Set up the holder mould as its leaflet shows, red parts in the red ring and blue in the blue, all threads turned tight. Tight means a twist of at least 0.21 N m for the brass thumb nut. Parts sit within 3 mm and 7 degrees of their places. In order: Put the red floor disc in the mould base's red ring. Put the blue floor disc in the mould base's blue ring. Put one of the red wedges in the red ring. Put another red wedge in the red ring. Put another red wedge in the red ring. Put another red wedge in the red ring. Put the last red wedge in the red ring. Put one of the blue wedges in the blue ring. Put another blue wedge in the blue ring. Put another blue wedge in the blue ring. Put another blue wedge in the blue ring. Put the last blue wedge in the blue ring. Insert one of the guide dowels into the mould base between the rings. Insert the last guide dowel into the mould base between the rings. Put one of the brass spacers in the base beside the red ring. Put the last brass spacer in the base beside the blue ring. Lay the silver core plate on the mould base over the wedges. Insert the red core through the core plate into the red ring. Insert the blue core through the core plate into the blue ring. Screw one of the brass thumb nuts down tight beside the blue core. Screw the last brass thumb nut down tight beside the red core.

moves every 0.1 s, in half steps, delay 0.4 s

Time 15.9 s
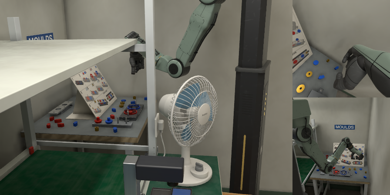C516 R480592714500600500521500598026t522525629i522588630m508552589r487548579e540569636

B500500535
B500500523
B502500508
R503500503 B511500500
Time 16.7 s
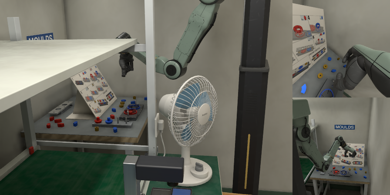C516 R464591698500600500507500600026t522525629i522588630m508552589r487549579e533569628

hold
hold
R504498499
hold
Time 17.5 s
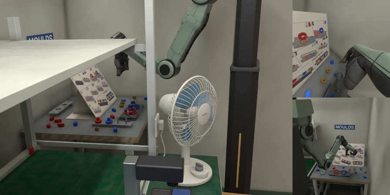C516 R456592701500600500507500600026t522525629i522588630m508552589r487549579e526569631

hold
R496504501
R498510501e500510500
R502520499e500522500
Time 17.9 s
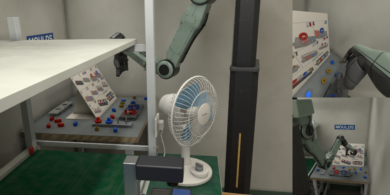C516 R456592701500600500507500600026t522525629i522588630m508552589r487549579e526569631

R502532499e500534500
R500544500e502540499
R500554500e504544499
R500548500e502542499
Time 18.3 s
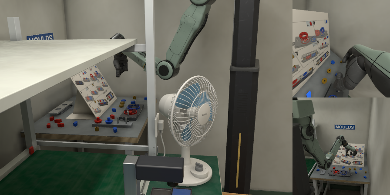C516 R455594701500600500507500600026t522525629i522588630m508552589r487549579e526571631

R500538500e500540500
R500536500e498538501
R500540500e500540500
R500542500e500540500
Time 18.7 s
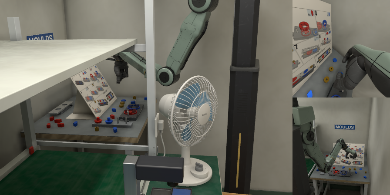C516 R456604701500600499507500600026t522525629i522588630m508552589r487549579e526578631

R500538500e500540500
R500538500e500540500
R500538500e500540500
R500538500e498540501
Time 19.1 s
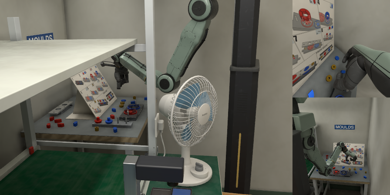C516 R455614701500600500507500600026t522525629i522588630m508552589r487549579e526590631

R500540500e498540501
R500540500e500540500
R500538500e500540500
R500532500e496538501
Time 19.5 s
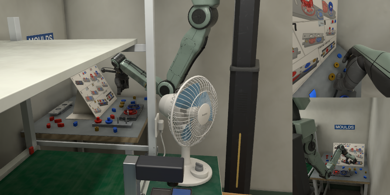C516 R456623701500600500507500600026t522525629i522588630m508552589r487549579e526599631

R500520500e496530501
hold
hold
hold
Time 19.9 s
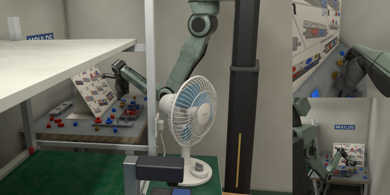C516 R455631701500600500507500600026t522525629i522588630m508552589r487549579e526607631

hold
hold
R500498513500504500500
R500496527500508500500
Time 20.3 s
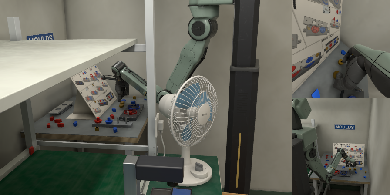C516 R455632701500600500507500600026t522525629i522588630m508552589r487549579e526609631

R500496546500516500500
R502498565500522500500
R501506582500526500500
R502514590502528499500
R503518585502528499500
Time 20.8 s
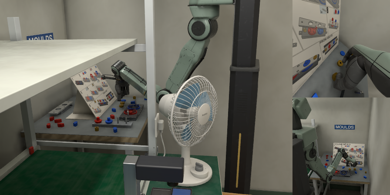C516 R456631705500600500512500599026t522525629i522588630m508552589r487549579e523607635

R502520571503524501500
R501520548503516501500
R501518529502508499500
R500510513500504500500
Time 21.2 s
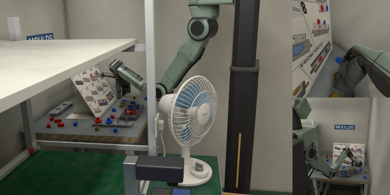C516 R456633723500600499532500595026t522525629i522588630m508552589r487549579e516599646

hold
hold
hold
hold
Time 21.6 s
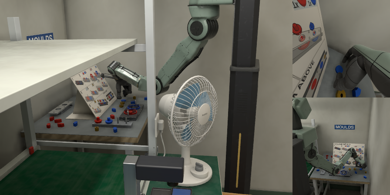C516 R456637733501600500542500591026t522525629i522588630m508552589r487549579e513594651

R502512499503500501500
R503522497t500502500i500499500
R503526497t500505500i500495500
R500522500
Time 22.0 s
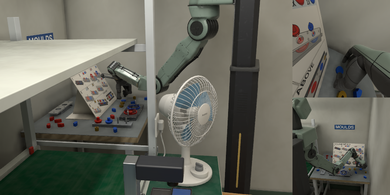C516 R456637733500600500542500591026t522525629i522588630m508552589r487549579e513595651

R500514500t500504500i501495500
R500506500i501495500
hold
Rt500502500i500496501
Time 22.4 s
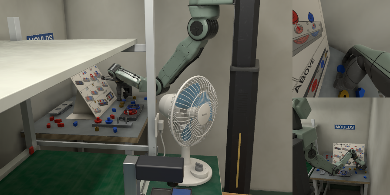C516 R457642733500600501542500591022t522528629i522585630m508552589r487549579e514596649

Rt500503500i500496501
Rt500499500i500500501
Rt500500499i500499499m500500499
Rt500503498i500497498m500500496r500500497
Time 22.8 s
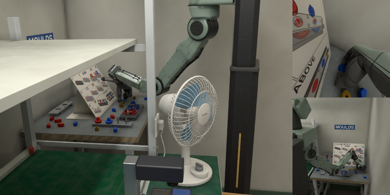C516 R457643733499600501542499591016t522531629i523580630m508552589r487549579e514596649

Rt500505498i500496498r500500496
Rt500504499m500500496
Rt500504499i501494499m500500496r500500497
Rm500500496r500500497
R500500500m500500496r500500497
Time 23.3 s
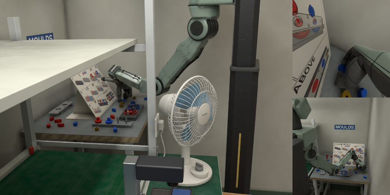C516 R457643733499600501542499591015t522531628i523579629m508552588r487549579e514596649

R499492498m500500496r500500497
R501480497500498500500t500504498m500500496r500501497
R503464491500494500500
R508452479502490499500m500501497r500501497
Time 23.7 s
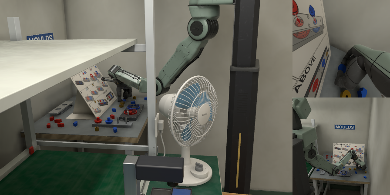C516 R457642733499600501542499591014t523532629i523579630m508552582r487549574e514596649

R514450460503482497500
R519454443503474497500
R523462429503468495500m500501499r499502499
R527468422504466494500
